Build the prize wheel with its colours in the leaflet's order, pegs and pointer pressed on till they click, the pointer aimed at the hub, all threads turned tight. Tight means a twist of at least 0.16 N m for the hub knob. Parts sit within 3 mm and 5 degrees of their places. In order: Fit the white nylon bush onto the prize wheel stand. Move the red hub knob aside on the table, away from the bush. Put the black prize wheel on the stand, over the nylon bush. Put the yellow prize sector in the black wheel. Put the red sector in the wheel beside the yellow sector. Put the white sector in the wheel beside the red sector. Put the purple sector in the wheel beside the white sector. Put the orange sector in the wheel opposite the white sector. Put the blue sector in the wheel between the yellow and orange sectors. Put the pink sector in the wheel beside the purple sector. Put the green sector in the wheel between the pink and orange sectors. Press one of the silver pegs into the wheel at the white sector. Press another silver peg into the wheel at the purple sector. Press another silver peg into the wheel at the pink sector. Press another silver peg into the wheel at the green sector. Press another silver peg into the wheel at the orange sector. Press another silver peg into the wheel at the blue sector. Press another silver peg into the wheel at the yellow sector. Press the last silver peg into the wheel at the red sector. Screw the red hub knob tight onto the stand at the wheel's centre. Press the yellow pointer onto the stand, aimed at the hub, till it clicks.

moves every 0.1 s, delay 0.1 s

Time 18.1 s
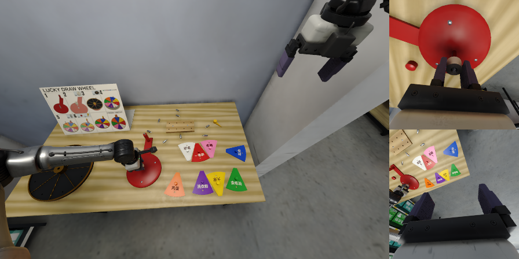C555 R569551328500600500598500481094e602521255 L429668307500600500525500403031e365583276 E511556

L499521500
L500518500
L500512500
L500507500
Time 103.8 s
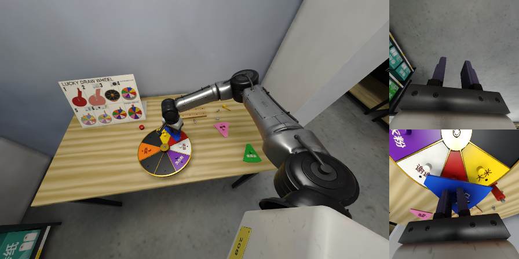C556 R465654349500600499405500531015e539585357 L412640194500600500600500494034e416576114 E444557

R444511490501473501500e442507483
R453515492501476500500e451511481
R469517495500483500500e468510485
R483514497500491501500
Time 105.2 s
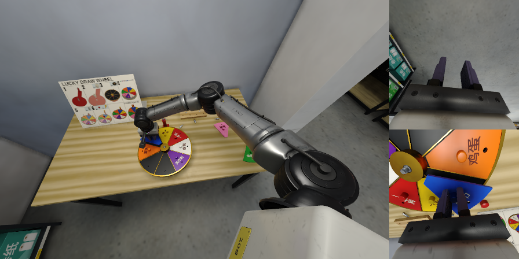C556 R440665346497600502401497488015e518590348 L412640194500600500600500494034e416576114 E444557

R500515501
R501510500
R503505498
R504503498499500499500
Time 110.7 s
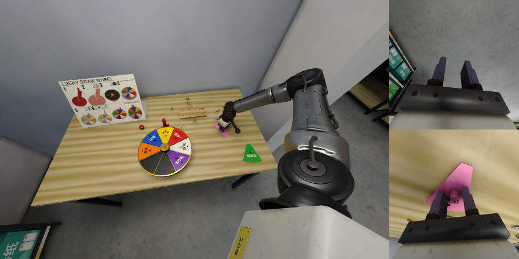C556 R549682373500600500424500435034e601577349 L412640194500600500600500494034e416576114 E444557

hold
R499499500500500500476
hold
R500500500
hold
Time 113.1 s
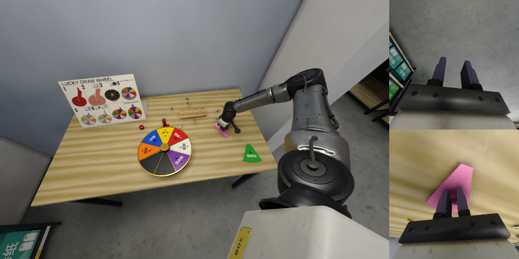C556 R548679372500600500422500437015e602576348 L412640194500600500600500494034e416576114 E444557

R482482487500521500500
R474482481500529500500
R467483477500535500500
R464484475499538500500
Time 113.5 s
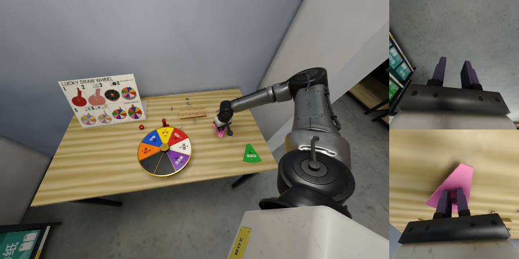C556 R538672365500600500404500472015e601576349 L412640194500600500600500494034e416576114 E444557

R463485474499539500500e481502510
R463487474500539500500
R462487475500539500500
R463489473499539500500
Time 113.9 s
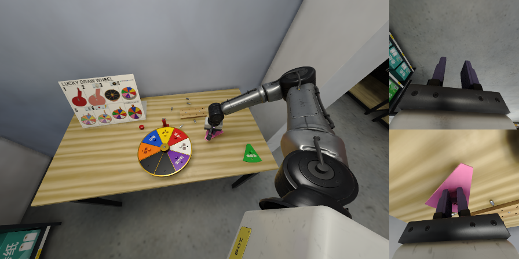C556 R522666354500600500404500529015e592577353 L412640194500600500600500494034e416576114 E444557

R463490473500539500500
R462491473500540500500
R462492473499539500500
R462492473499539500500
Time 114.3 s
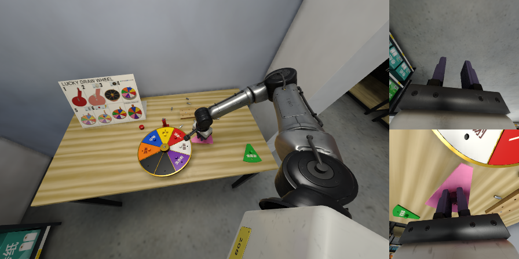C556 R506662343500600500435500576015e579581357 L412640194500600500600500494034e416576114 E444557

R462493473500539500500e461508506
R462493473500539500500e459508504
R462494473500539500500e458509502
R462496473500540500500e458511500
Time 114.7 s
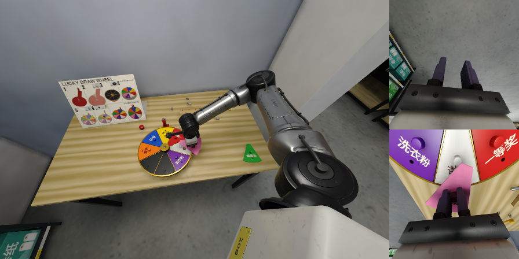C556 R490659331500600500487500599015e561585358 L412640194500600500600500494034e416576114 E444557

R461497473500539501500e457512497
R461497472499539501500
R461498472499539500500
R463501473500539500500
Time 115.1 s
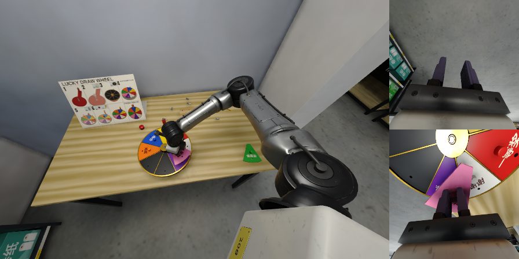C556 R473658319500600500543500590015e543591356 L412640194500600500600500494034e416576114 E444557

R466505476500536500500
R471508479500530500500
R480508486500521500500
R489507492500512501500e488504495
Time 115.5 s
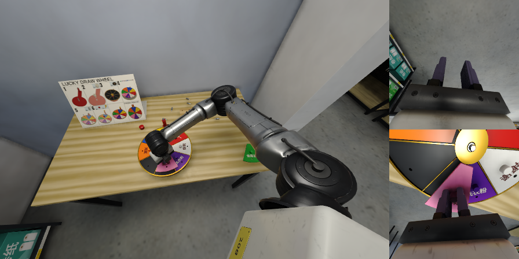C556 R461661310501600500577500563015e529597351 L412640194500600500600500494034e416576114 E444557

R496505497500505501500
R499501500
hold
hold
hold
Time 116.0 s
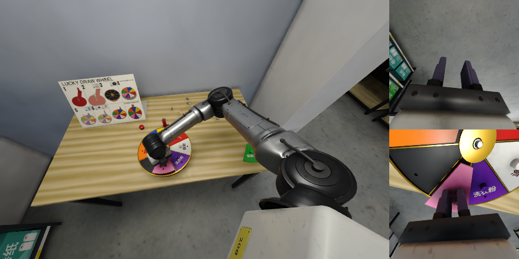C556 R460662310500600500580500560015e528597351 L412640194500600500600500494034e416576114 E444557

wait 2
R501506498497501499500
R502513497495501499500
R502517498
R501515499498500500500
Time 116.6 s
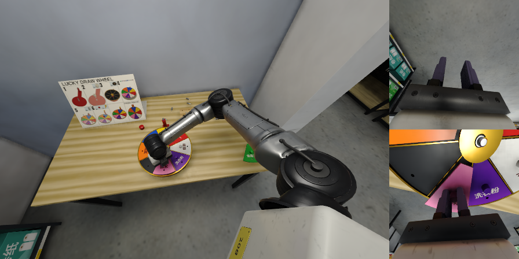C556 R460666309501600496581502559015e529600350 L412640194500600500600500494034e416576114 E444557

R500510501500500500500
R499505503
R499502504502500500500
R500502503503500500500
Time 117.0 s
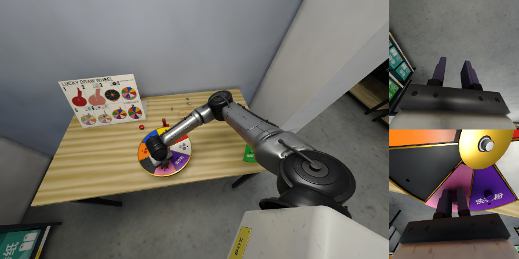C556 R460669310501600496581501559015e529601349 L412640194500600500600500494034e416576114 E444557

R500502500
R500501499502500501500
R500501499
R500501498501500500500
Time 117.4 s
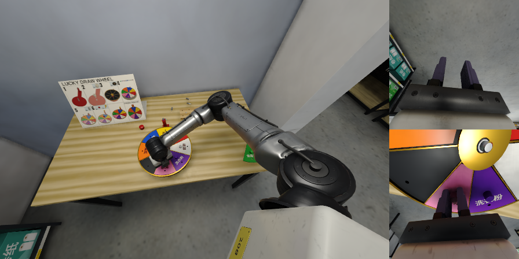C556 R460670310500600499581500559015e528602349 L412640194500600500600500494034e416576114 E444557

hold
R500501499500500500519
hold
hold
hold
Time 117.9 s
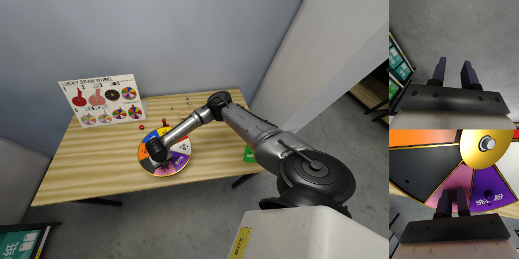C556 R460670309500600500581500559015e528602349 L412640194500600500600500494034e416576114 E444557

hold
hold
hold
hold
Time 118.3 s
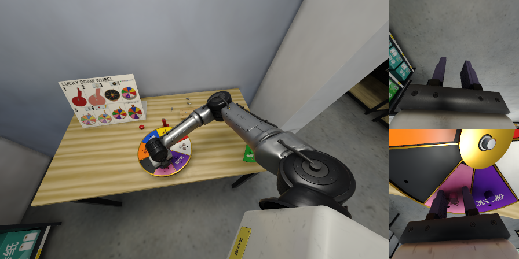C556 R460670309500600500581500559034e528602349 L412640194500600500600500494034e416576114 E444557

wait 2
R500496500
R501491501
R503483507
R508476514
R518472523500501500500
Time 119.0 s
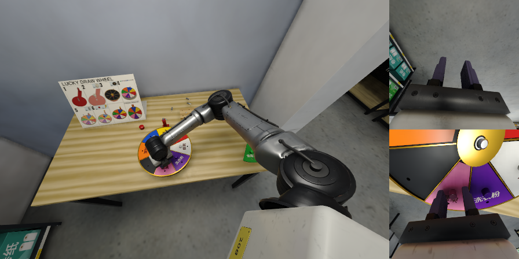C556 R461665311500600500581500559034e531598351 L412640194500600500600500494034e416576114 E444557

R529473530e537478516
R542478532500502500500e548477515
R551483530500502500500
R557488526
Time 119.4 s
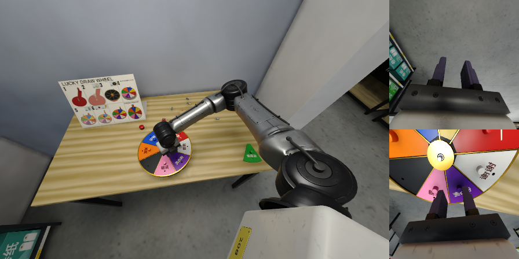C556 R475654324500600500582500557034e551589357 L412639194500600500600500494034e416576114 E444557

R559492523500501499500
R560495520500502499500
R561497518500502500500
R563500515500502500500
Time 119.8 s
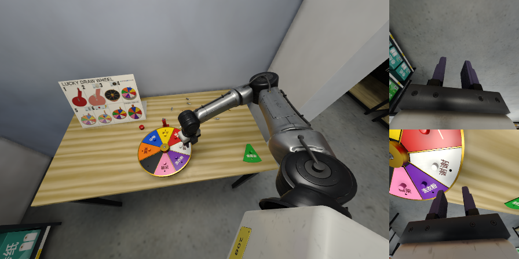C556 R500651333500600500583500555034e579582356 L412640194500600500600500494034e416576114 E444557

R564502513
R563504511500502499500
R563506509
R563509507500501500500
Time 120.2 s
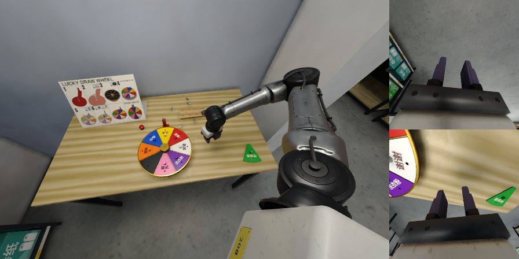C556 R527652338500600500585500553034e605573347 L412640194500600500600500494034e416576114 E444557

R563510505500502500500e546475469
R563512502e541477467
R562515499500502500500
R561519495
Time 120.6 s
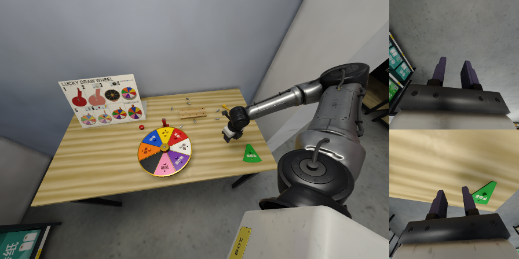C556 R554657340500600500586500552034e622562333 L412640194500600500600500494034e416576114 E444557

R558522492500501500500
R551525486500502500500
R543527482e507497491
R529523483e504503496
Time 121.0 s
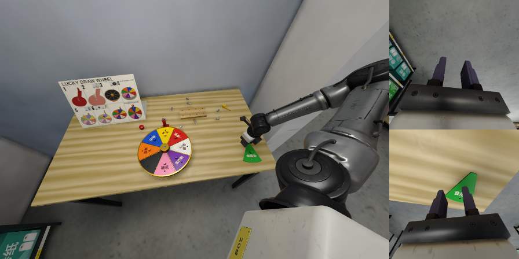C556 R578667335500600500587500549034e628556327 L412640194500600500600500494034e416576114 E444557

R516516487500501500500e501504500
R507508493e500502501
Re500502500
hold
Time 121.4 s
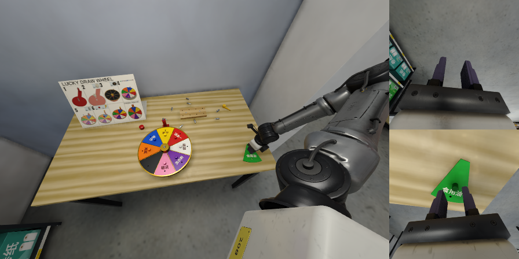C556 R584673331500600500587500549034e628558327 L412640194500600500600500494034e416576114 E444557

hold
R500500500
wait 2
R500504500
R500509500
R501515500
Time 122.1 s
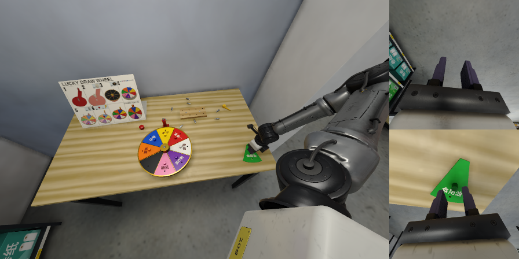C556 R584674331500600500587500549034e627559328 L412640194500600500600500494034e416576114 E444557

R501519500
R501517500
R500512500
R500506500
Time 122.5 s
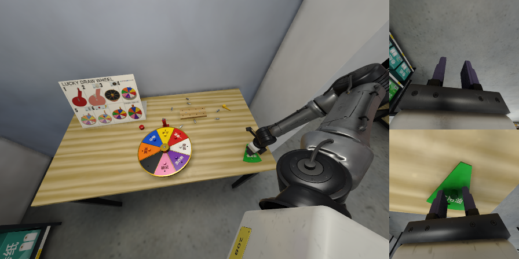C556 R585681331500600500587500549034e624564332 L412640194500600500600500494034e416576114 E444557

hold
hold
R500500500500499500476
hold
hold
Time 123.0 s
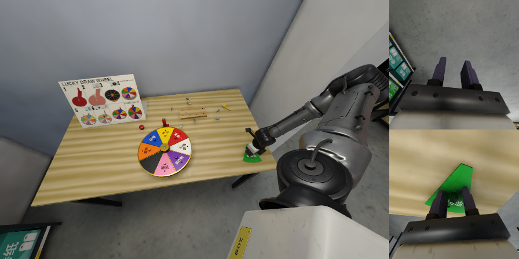C556 R585682331500600500587500549034e624564332 L412640194500600500600500494034e416576114 E444557

hold
hold
hold
hold
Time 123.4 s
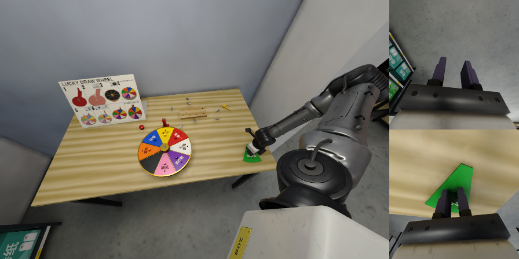C556 R585682331500600500587500549015e624564332 L412640194500600500600500494034e416576114 E444557

hold
R500500500500500500495
R500500500500500500504
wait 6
R500497500
R499494500
R494487499500502500500
R487481498500503500500
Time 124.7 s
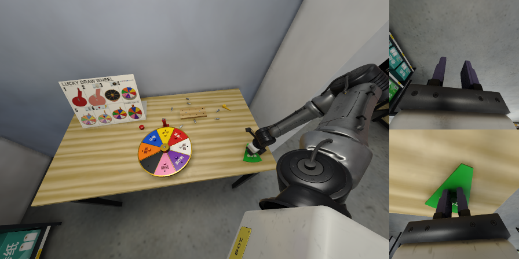C556 R584680331500600500587500549015e625562331 L412640194500600500600500494034e416576114 E444557

R473476497500504500500
R460474496500506500500
R449476495500507500500
R444479494499508500500
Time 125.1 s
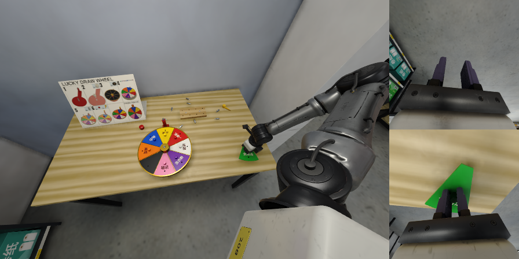C556 R571670329500600500591500542015e624563332 L412640194500600500600500494034e415576114 E444557

R441482493499508500500
R440484493500508500500
R439486493500507500500
R439487493500507500500
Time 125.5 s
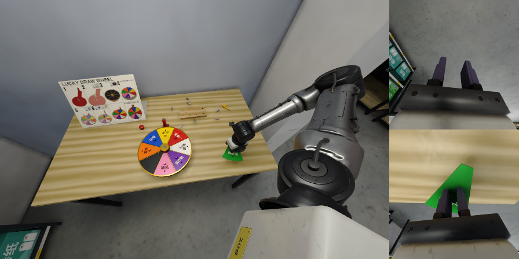C556 R546662326500600500595500531015e610572344 L412640194500600500600500494034e416576114 E444557

R439488493500508500500
R438489493500508501500
R438491493500508501500
R438492492500508500500e435513518
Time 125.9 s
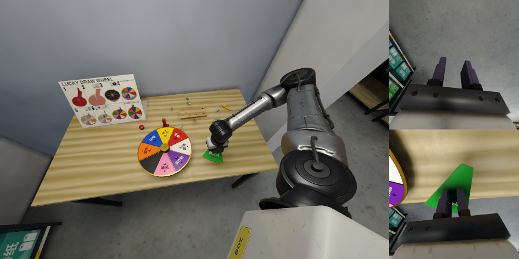C556 R520657323500600500598500520015e586581355 L412640194500600500600500494034e416576114 E444557

R439493493500508500500e434509513
R438494493500507501500
R439495493500507501500
R438497492500508500500
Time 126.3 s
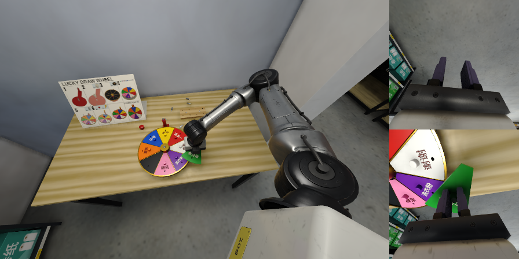C556 R494655320500600500600500509015e558585359 L412640194500600500600500494034e416576114 E444557

R438498493500508500500
R438500493500508501500e442505491
R439503493500508501500
R440506493500508501500
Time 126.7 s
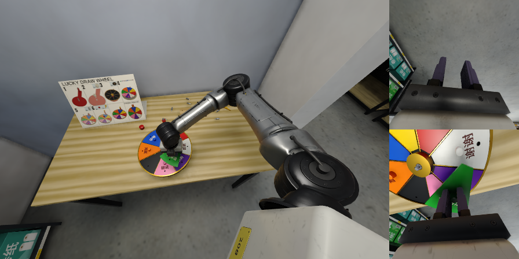C556 R467654317500600500600500497015e533588355 L412640194500600500600500494034e416576114 E444557

R446511493500507500500
R456516495501506500500
R471516497501504501500
R485513499
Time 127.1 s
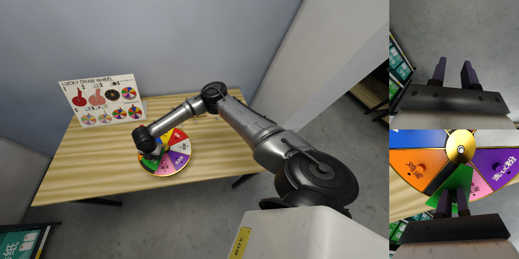C556 R446659314501600500599499487015e516592347 L412639194500600500600500494034e416576114 E444557

R495507501
R499503501500500500500
hold
hold
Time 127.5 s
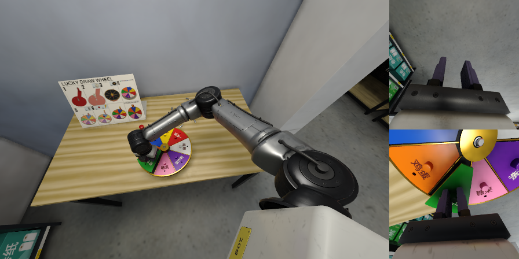C556 R443662314500600500599500486015e515594346 L412639194500600500600500494034e416576114 E444557

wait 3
R500506499498500502500
R500512498496501503500
R500516498496501502500e503507499
R500515499498500501500
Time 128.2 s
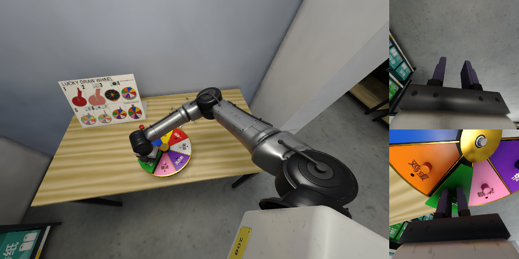C556 R443665314497600497599502485015e516596346 L412640194500600500600500494034e416576114 E444557

R501510501
R502505503502500500500
R502502503502500499500
R501501502502500498500
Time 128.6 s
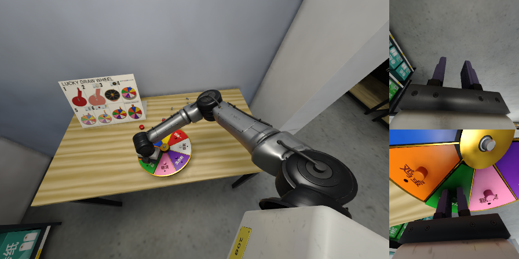C556 R444669315497600497599502485015e517597346 L412640194500600500600500494034e416576114 E444557

R500502500502500498500
hold
R499501499501500499500
R499501499
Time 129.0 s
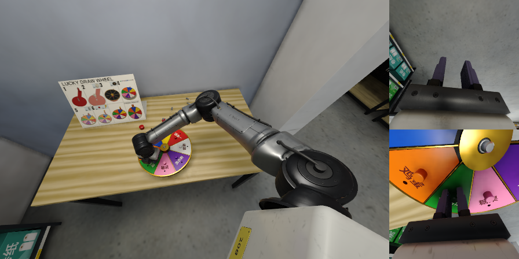C556 R444670315499600499599500485015e515597345 L412640194500600500600500494034e416576114 E444557

hold
R500500499500500500519
hold
hold
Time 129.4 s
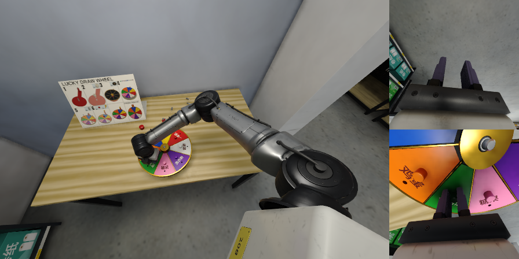C556 R444670314500600500599500485015e515597345 L412640194500600500600500494034e416576114 E444557

hold
hold
hold
hold
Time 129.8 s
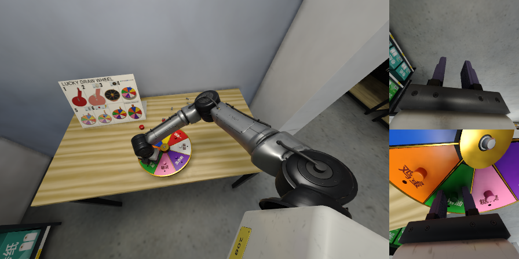C556 R444670314500600500599500485034e515597345 L412640194500600500600500494034e416576114 E444557

hold
R500497500
R501492501
R504484505500499500500
R509478512501497500494
R517476523501495500500
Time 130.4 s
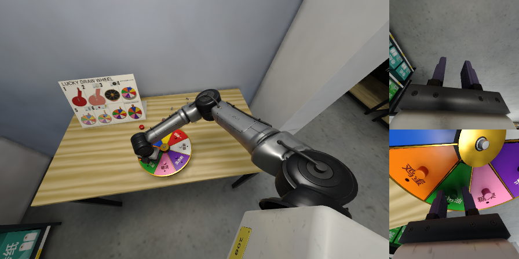C556 R445665316500600500599500487034e517594347 L412640194500600500600500494034e416576114 E444557

R525478533501493500500e530481518
R533483542501491500500e538481519
R537490547502491500500
R539496548502491499500
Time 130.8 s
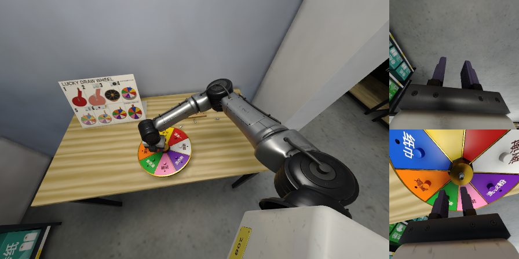C556 R456657330499600502600501498028e533587355 L412640194500600500600500494034e416576114 E444557

R538500549501490499500
R538503549501490500500
R538506549502491500500e539493505
R538509548502491500500e536494503
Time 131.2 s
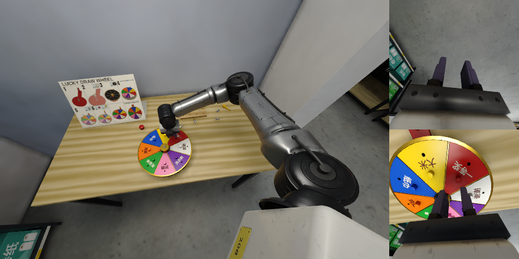C556 R473657351499600504599500512028e552584358 L412640194500600500600500494034e416576114 E444557

R537512548502491500500e534496501
R537515548502491500500e529498500
R536518547502490500500
R532523542502491500500
